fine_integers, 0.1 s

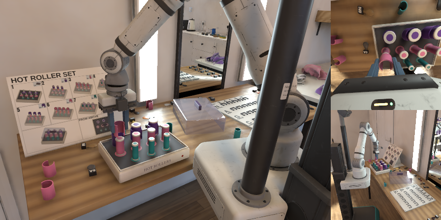R 261 438 149, 0 0 -100, 32 -95 0, 36. Base. Camera -446 467 533, 88 -23 -41, -24 -97 3
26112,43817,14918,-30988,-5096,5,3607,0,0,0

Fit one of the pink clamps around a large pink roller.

26065,43926,13341,-31042,-4983,97,2791,-2,2,0
